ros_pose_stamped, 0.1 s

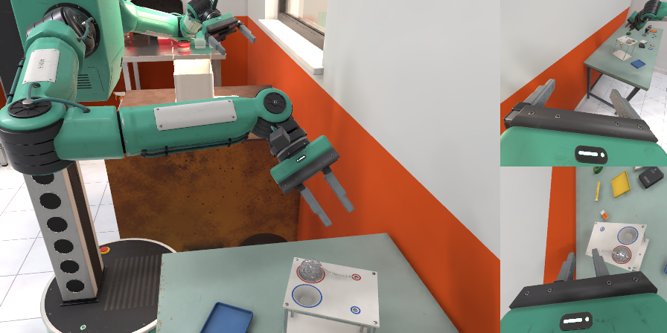R 593 -719 277, 46 -62 -64, -86 -12 -50, 33. L 515 30 409, 51 -73 -45, -86 -48 -19, 110. Camera 370 -1219 656, 13 87 -48, 99 -15 1
right_pose: {position: {x: 0.5930, y: -0.7190, z: 0.2773}, orientation: {x: 0.617, y: -0.662, z: 0.423, w: 0.046}}
right_gripper: {position: 0.0334}
left_pose: {position: {x: 0.5146, y: 0.0297, z: 0.4085}, orientation: {x: 0.707, y: -0.473, z: 0.489, w: 0.193}}
left_gripper: {position: 0.1100}

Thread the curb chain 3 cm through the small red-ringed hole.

right_pose: {position: {x: 0.5924, y: -0.7184, z: 0.2798}, orientation: {x: 0.617, y: -0.663, z: 0.422, w: 0.047}}
left_pose: {position: {x: 0.5148, y: 0.0294, z: 0.4085}, orientation: {x: 0.707, y: -0.473, z: 0.489, w: 0.193}}
